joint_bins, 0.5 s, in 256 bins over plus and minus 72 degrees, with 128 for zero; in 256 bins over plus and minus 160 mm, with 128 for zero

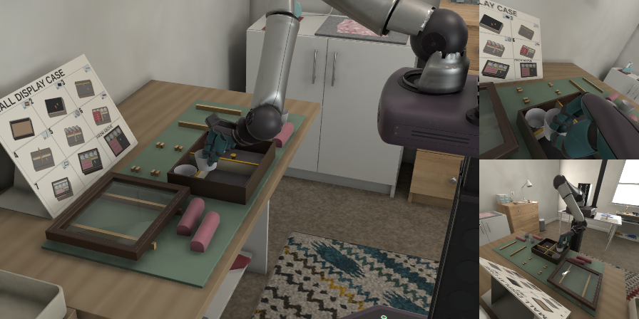R joints 7 74 42 109 52 -82 -6, 543 110 911, 41 4 -91, 57 -79 22, 1, tips 15 38 124, 24 54 126, 6 54 125, -10 42 56, -22 42 51. Torso joints 819. Base. Camera 55 1248 1599, 30 -82 -49, -94 -34 0

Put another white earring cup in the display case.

143 127 125 114 139 133 124 0 128 128 128 128 128 128 128 128 128 128 128 128 128 128 128 127 128 128 128
